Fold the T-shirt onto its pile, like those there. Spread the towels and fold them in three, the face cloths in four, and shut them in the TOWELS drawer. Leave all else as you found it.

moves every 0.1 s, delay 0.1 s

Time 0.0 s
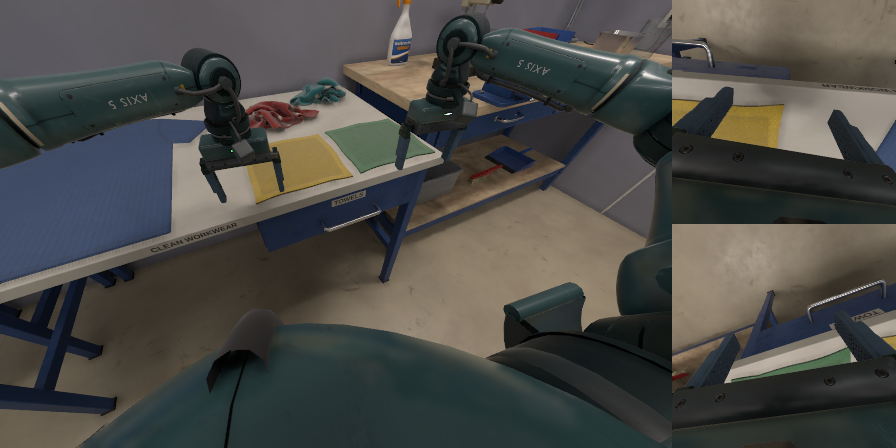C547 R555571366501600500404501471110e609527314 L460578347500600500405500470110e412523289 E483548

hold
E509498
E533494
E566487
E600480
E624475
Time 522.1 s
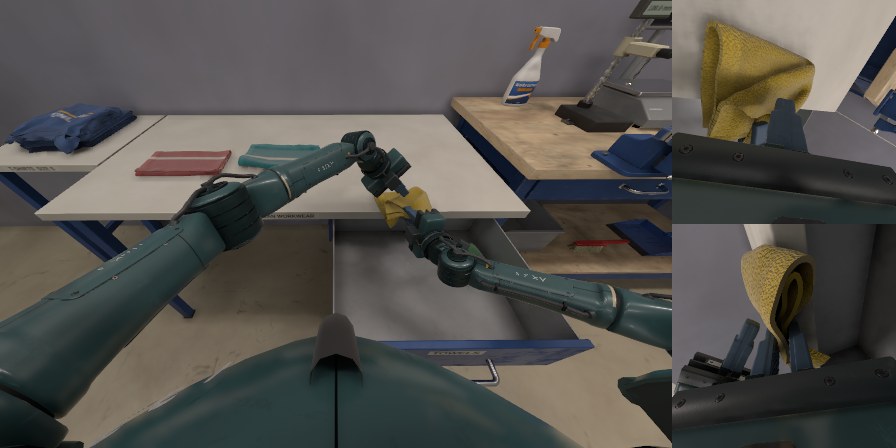C545 R554605368481521596501598479013e623571274 L553596379566572521569431523000e465555312 E500546

L500501500
L501503500
L503506500
L503508500
L503508500
L503508499
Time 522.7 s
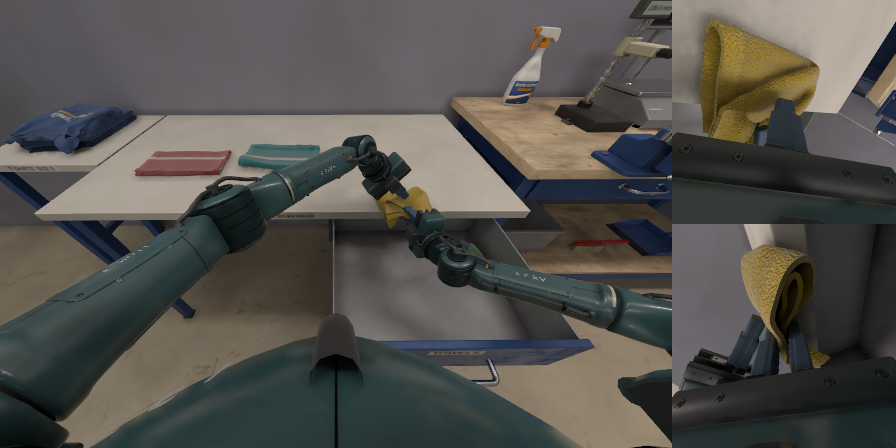C545 R554605368481521596501598479013e623571274 L554599379566572521569431523000e467556312 E500546

L503507499
L502505500
hold
L500501500
hold
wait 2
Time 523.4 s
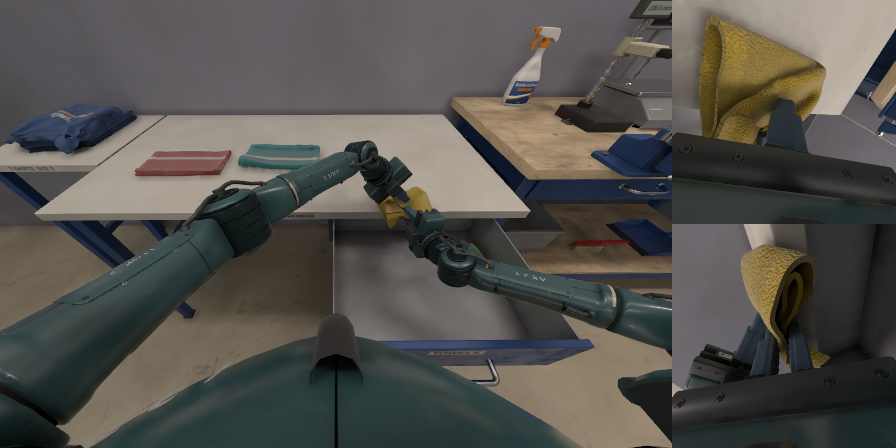C545 R554605368481521596501598479012e623571274 L555601378566572521569431523000e469557311 E500546

hold
L500501500
L500502500
L500502500
L500502500
L500502500
L500502500
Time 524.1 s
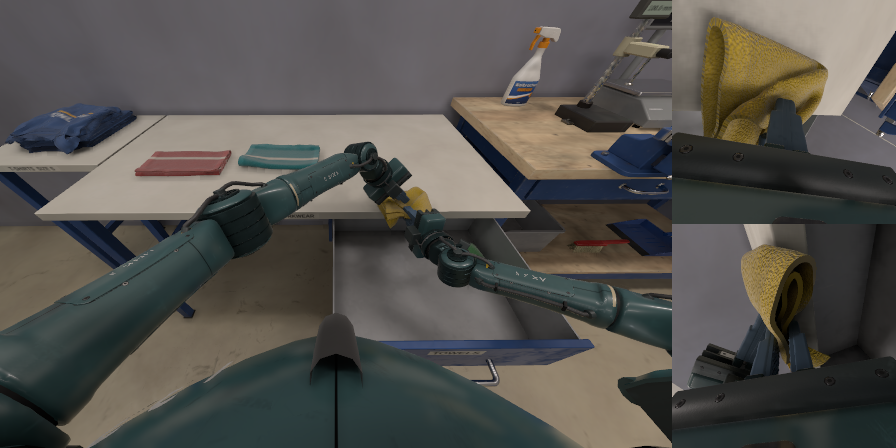C545 R554605369481521596501598479012e623571274 L555602378566572521569431523000e469557311 E500546

hold
L500502500
hold
hold
L500501500
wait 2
R500500500501500501510
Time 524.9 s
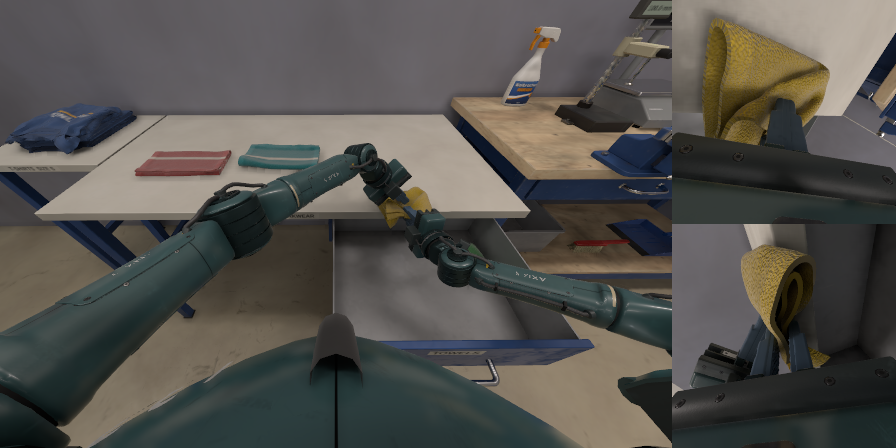C545 R554605369482521596501598479012e623571274 L555603378566572521569431523000e469558311 E500546

R500499499501500501514 L500502500
R499498499
R498498500502498500500 L500501500
R495499501503496501497
R492500500503494501500e500499501
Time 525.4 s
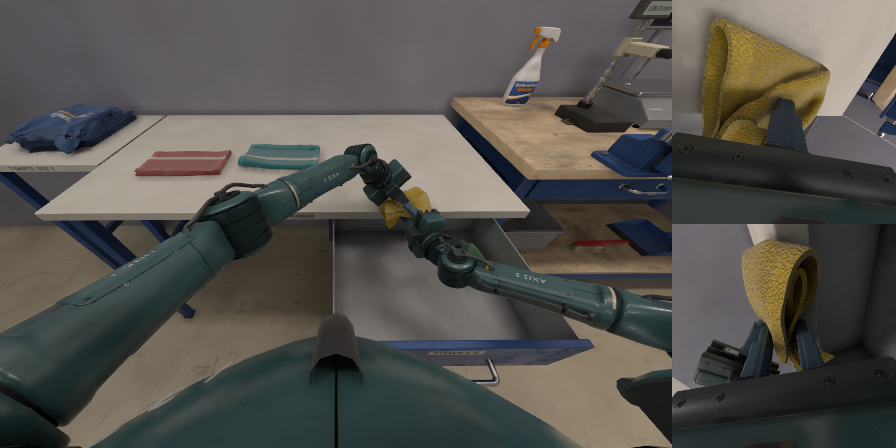C545 R553604368479518596500598481027e623572274 L555603378566572521568431523000e469558311 E500546

R490500500501494501490
R491500500500495501500
R493501500
R497502500500499500491
R498502499500500500491
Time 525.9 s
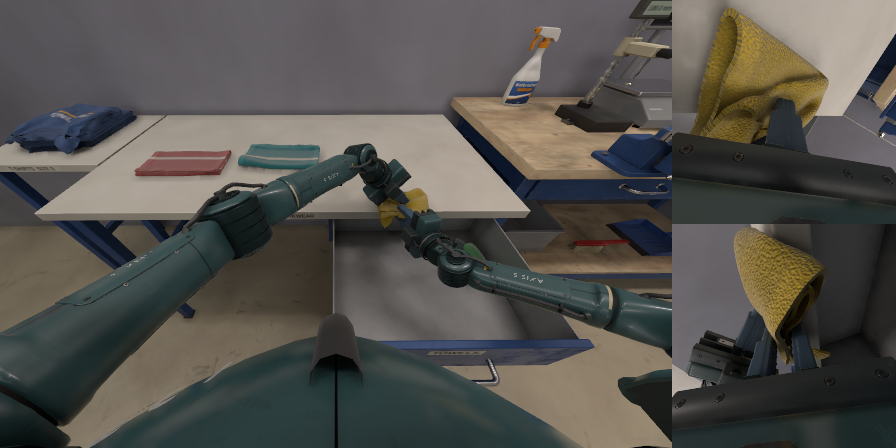C545 R549605369472516595500599483014e622572274 L555603378566572521569431523000e469558311 E500546

R499502499500500500494
R499501500500499500494
R499500500500499501494
hold
R499500499500500500500
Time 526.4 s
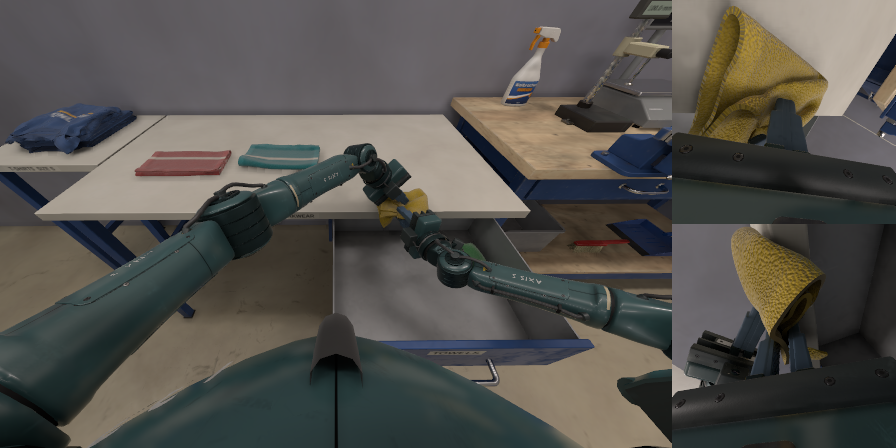C545 R549605368472516595499599483012e622572274 L554603378566572521569431523000e469558311 E500546

hold
R499500500
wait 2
R500500500500499500510
R500501500500499500515
R500501500
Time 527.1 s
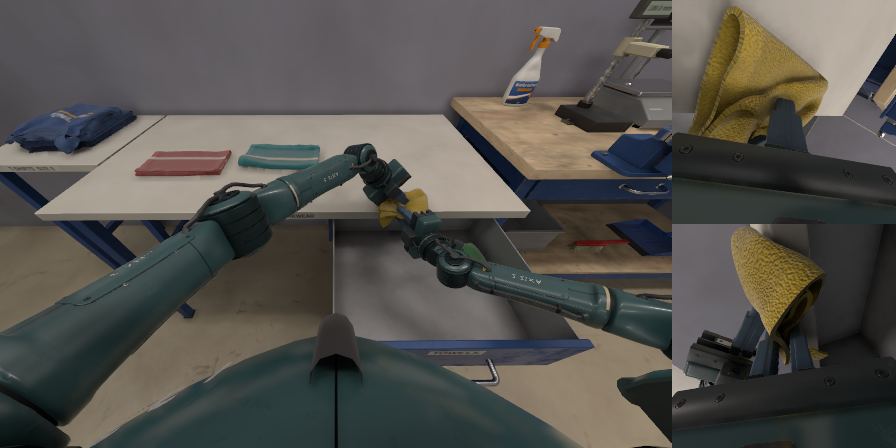C545 R549605368472516595500599483020e622572274 L554603378566572521569431523000e469558311 E500546

R500502500501500500512
R500502499
R500502499501500500516 L501502500
R501502498502499500500
R501504496502498500515 L501501500
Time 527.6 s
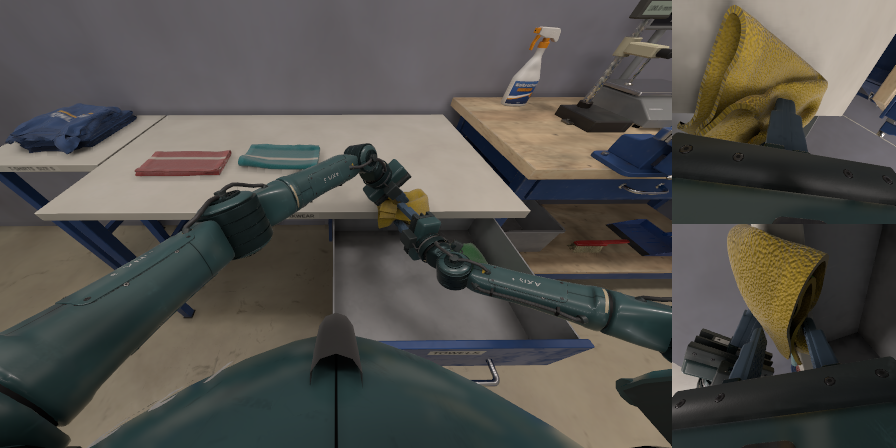C545 R549606368471515595500599484048e622573274 L555603378566572521569431523000e469558311 E500546

R501504492503497500500
R501503490503497501506
R499503488503498501500
R497502487503498501500
R495503487502498500500
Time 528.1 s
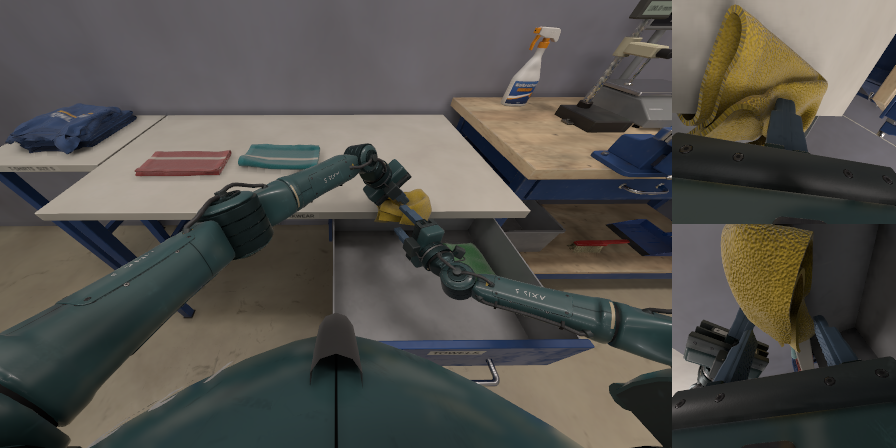C545 R549608363467510594500599489067e623574270 L555603378566572521569431523000e469558311 E500546

R494502488501498500503
R491502490500497500500
R490502493500497500500
R492502496500498500500
R494501497
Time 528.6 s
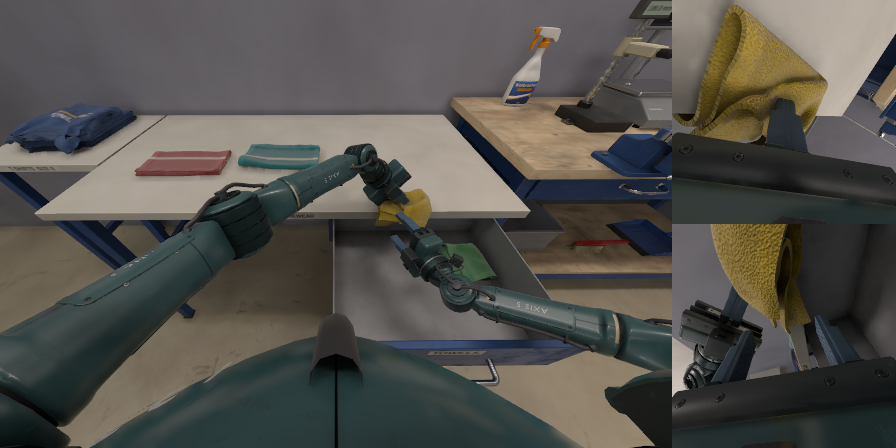C545 R545609358463508592500600491070e624576268 L555603378566572521569431523000e469558311 E500546

R497500498500499500500
hold
hold
hold
hold
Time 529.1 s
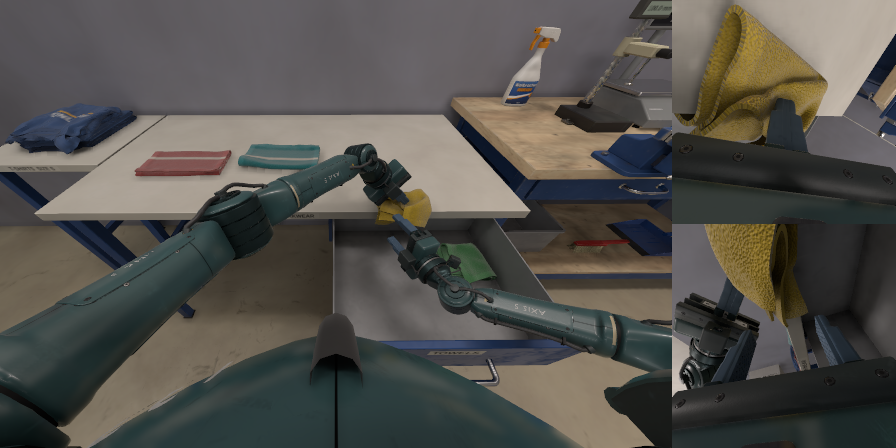C545 R543609357461508592500600491070e623576268 L555603378566572521569431523000e469558311 E500546

hold
R501500501
hold
hold
hold
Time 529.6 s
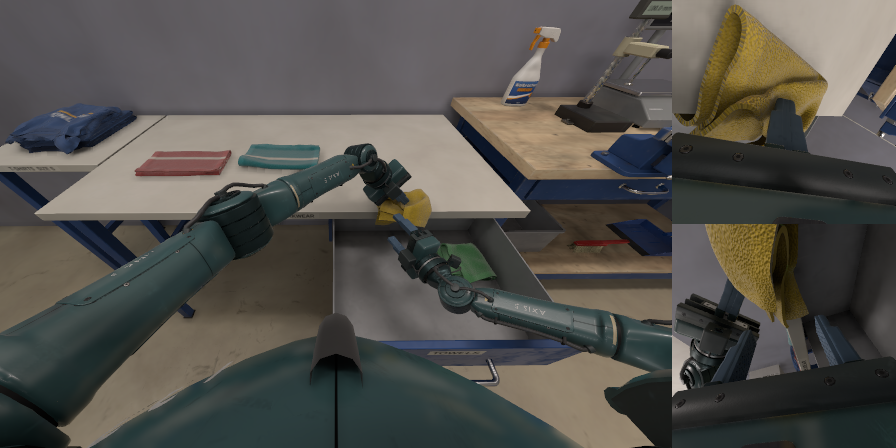C545 R544609357461508592500600491070e623576268 L555603378566572521569431523000e469558311 E500546

hold
R501500502500500500496
R501498503500501500486
R502497505
R503496507500501501490 L500501500
R503496511
